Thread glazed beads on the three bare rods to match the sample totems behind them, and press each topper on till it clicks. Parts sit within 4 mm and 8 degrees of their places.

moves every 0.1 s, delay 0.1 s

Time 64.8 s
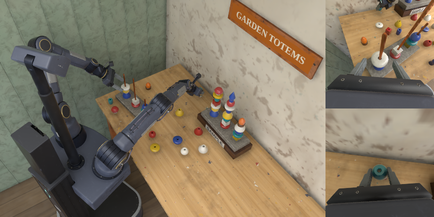C550 R559848582549572549571500430042e497777489 L437826571571571502503500400076e348730542

R460459492497500503500e486455490 L450484507500488502500
R457461490497501503500 L448489512500485502500
R456463490497502503500 L449493517500483503500
R455465489498503502500 L451499523499483504500
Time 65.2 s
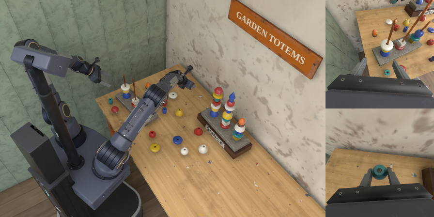C550 R543832579547575546570500429042e490758485 L416820575567572515521500402076e340722527

R454467488499503502500 L456504526498484504500
R454468487499503501500 L464510526499487503500
R453467486499504501500 L473513523500491502500
R452468486499504500500 L484513516500495502500
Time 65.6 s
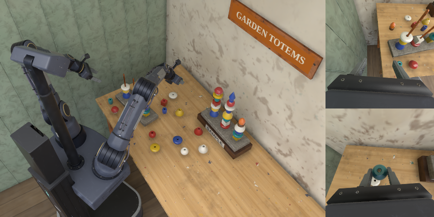C550 R524818574547577543567500426042e479742480 L399823586560576527541500409076e339721522

R454470486500504500500 L492509509500497501500
R453469485501505499500 L498505503
R453469484501505499500 L500501500
R452469485501505499500e476482484
